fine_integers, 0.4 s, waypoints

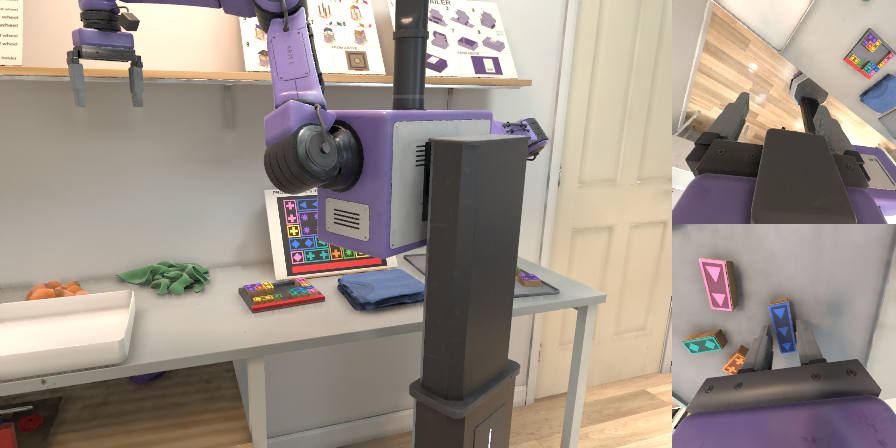R 320 -624 36, 0 0 -100, 84 -55 0, 34. L 442 408 539, 0 0 -100, 0 -100 0, 94. Base. Camera -539 753 526, 70 -67 -23, -69 -72 0
31957,-62355,3641,27599,14961,21,3444,44241,40821,53921,-31415,8,1,9400,0,0,0

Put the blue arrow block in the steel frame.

32001,-62364,2998,27588,14951,32,3444,44245,40830,53913,-31416,13,5,9400,-3,1,-3
